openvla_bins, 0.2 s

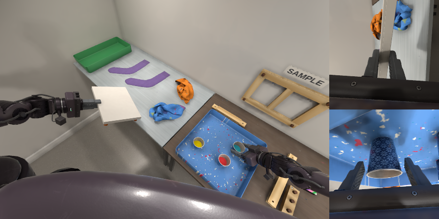R 407 213 718, -30 -7 95, -89 37 -26, 71. L -314 -27 616, 77 -9 63, -41 69 60, 17. Base. Camera 766, 0 -57 -82

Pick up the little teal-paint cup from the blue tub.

127 131 137 128 128 128 166 128 128 128 128 128 128 1 128 128 128
